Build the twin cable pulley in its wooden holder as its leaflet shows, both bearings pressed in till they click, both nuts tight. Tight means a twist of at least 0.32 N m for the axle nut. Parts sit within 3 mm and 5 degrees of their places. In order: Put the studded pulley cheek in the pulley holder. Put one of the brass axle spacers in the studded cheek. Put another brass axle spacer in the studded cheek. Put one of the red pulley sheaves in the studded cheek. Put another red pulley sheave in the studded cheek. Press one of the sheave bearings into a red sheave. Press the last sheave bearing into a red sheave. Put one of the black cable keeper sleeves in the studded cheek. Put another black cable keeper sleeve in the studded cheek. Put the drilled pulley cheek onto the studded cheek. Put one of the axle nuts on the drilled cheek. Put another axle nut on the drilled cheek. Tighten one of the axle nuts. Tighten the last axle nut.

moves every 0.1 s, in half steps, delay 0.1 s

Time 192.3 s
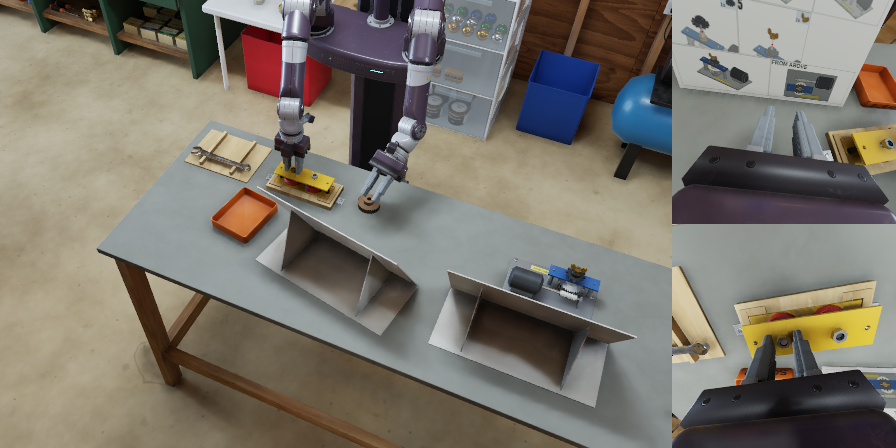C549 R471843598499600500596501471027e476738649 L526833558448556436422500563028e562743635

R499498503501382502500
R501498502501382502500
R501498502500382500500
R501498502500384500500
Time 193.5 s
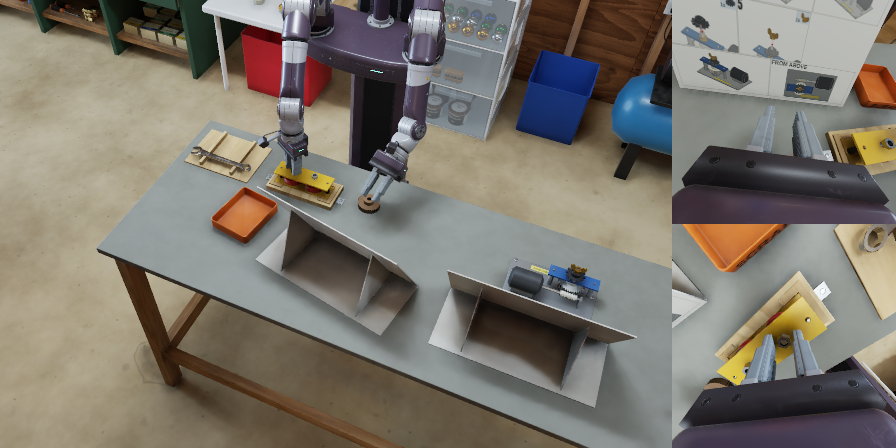C549 R471843598499600500441499581027e476739649 L526833558448556436422500563028e562743635

hold
R499498503498500501473
hold
R501498502500500500500
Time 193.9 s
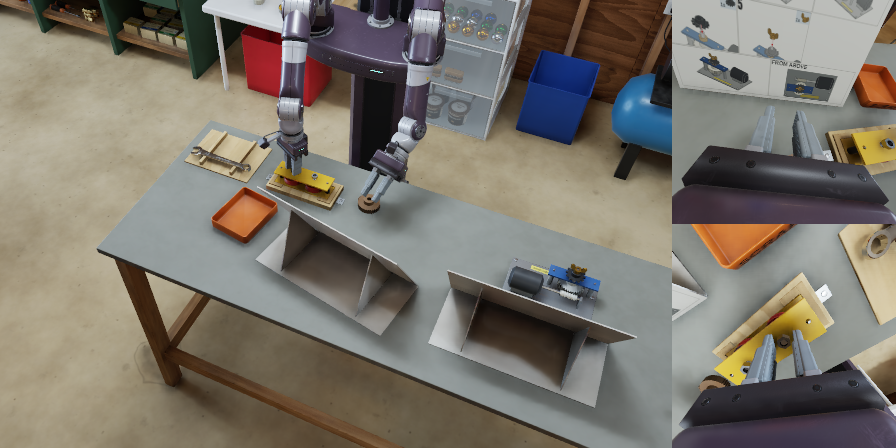C549 R471843598499600500439500580016e476738649 L526833558448556436422500563028e562743635

hold
R501498502500506500500
R501498502499544498500
R501498502499588498500
R501498502499612498500
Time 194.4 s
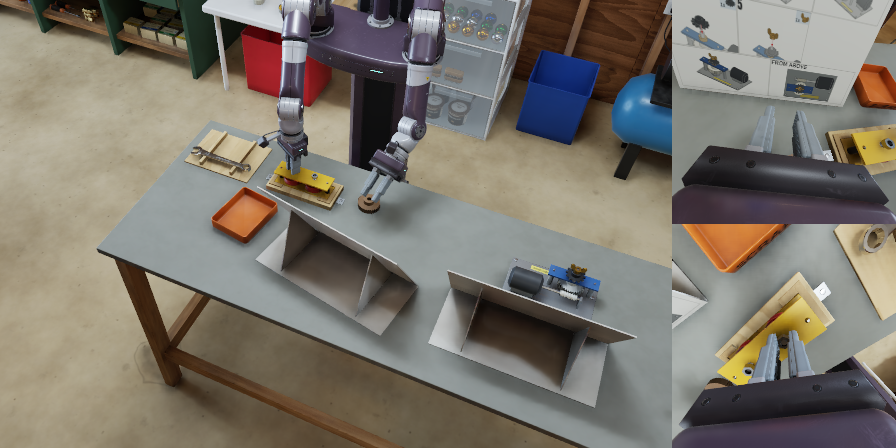C549 R471843598499600500450500587016e476739649 L526833558448556436422500563028e562743635

R501498502499616498500
R501498502499616498500
R501498502499618498500
R501498502499618498500
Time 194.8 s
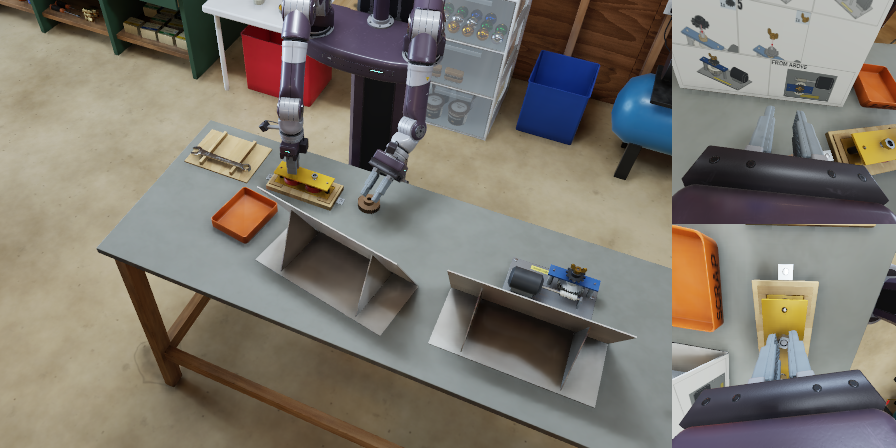C549 R471843598499600500532500595016e476739649 L526833558448556436422500563028e562743635

R501498502499616498500
R501498502499616498500
R501498502497616499500
R501498502497618499500
